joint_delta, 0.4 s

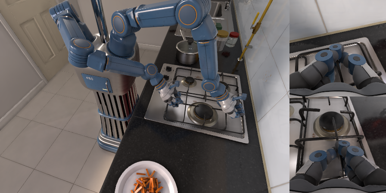R joints -35 106 51 78 37 -35 -16, 203 490 64, 13 76 -64, 99 -17 0, 0, tips 0 -7 114, 17 3 117, -17 11 120. L joints 66 45 -11 95 9 -30 88, 197 776 62, 14 76 -64, 98 -19 0, 0, tips 0 7 114, 19 4 113, -21 -1 116. Torso joints 329. Camera 728 486 689, -62 -21 -76, -29 96 -3

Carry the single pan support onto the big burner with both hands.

R487506496499473470511501t500511491i490499499m507482488 L531502533499468491531500t500490493i497504497m507510493
